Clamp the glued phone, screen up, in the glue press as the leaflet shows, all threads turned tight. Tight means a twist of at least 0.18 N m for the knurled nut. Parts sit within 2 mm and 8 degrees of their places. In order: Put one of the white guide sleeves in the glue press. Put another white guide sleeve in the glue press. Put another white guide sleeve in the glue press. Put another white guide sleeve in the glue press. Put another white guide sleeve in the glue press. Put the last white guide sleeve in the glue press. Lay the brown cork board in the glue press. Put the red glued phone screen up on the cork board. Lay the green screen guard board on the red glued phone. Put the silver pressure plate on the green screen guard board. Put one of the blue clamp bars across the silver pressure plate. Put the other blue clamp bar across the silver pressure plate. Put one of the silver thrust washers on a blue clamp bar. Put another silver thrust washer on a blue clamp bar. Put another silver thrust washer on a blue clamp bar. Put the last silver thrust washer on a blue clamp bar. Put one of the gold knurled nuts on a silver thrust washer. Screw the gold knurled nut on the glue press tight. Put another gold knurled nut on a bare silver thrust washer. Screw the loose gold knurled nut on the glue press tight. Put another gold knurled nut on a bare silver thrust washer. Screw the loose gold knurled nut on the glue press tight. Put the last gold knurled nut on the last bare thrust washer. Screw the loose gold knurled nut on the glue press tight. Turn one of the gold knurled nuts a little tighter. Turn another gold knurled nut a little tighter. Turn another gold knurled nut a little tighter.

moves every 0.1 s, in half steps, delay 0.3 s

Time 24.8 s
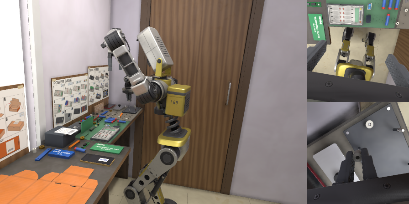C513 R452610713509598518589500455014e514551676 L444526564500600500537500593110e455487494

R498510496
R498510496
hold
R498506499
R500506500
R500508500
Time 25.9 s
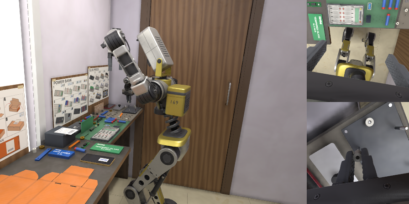C513 R452613713509598518589500455014e513553676 L444526564500600500537500593110e455487494

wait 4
R500510500
R500520500
R500526500
R500524500
R500514500
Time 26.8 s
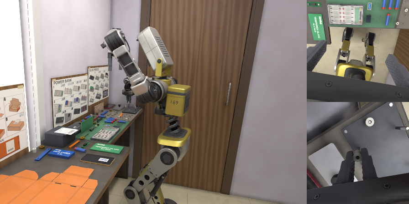C513 R452614713509598518589500455014e513553676 L444526564500600500537500593110e455487494

hold
hold
R500512500
R500524500
R500528500
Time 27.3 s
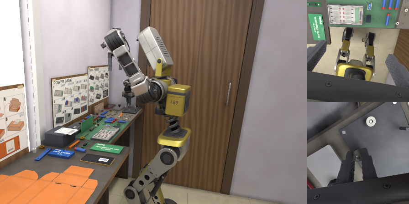C513 R452619713509598518589500455014e513555676 L444526564500600500537500593110e455487494

R498522499
hold
R498504499500500500511
hold
hold
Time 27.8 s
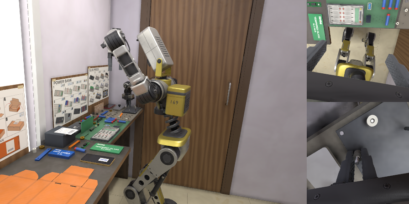C513 R452624713509598518589500455014e512557675 L444526564500600500537500593110e455487494

hold
R502498501
R500486500
R500470500
R500444500
R499426494
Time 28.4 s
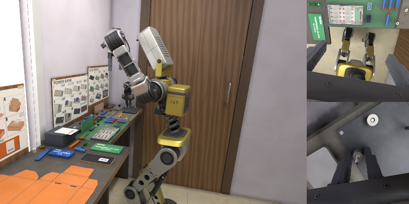C513 R452624713509598518589500455025e512557675 L444526564500600500537500593110e455487494

R496438463
R491466427500502500500
R487490405
R485504396
R486510392498502499500
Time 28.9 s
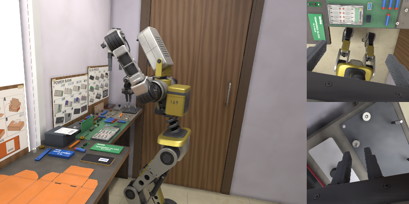C513 R451610707509598518589500455025e514552676 L444526564500600500537500593110e455487494

R486512392498504499500
R486510392e474498492
R486510392500502500500
R486508392500502500500
R487510393498504499500
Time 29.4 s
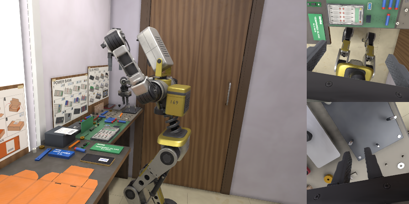C513 R447611679509598518588500453025e514552676 L444526564500600500537500593110e455487494

R485510393
R485510396
R486508402500502500500
R488508410
R491506434
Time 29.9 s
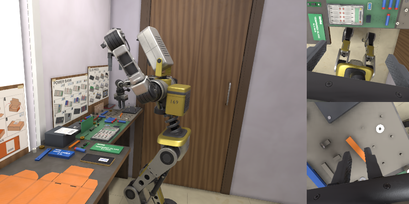C513 R444613651510598517587500451025e505553672 L444526564500600500537500593110e455487494

R495504461
R497502483
hold
R500500500500502500500
hold
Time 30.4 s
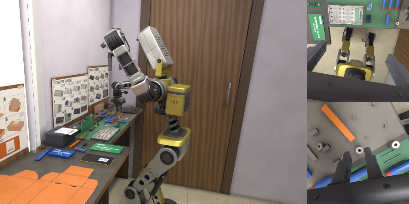C513 R441615633510598518587500450025e494556666 L444526564500600500537500593110e455487494

hold
R500510500
R502522501
R502536501
R502544501
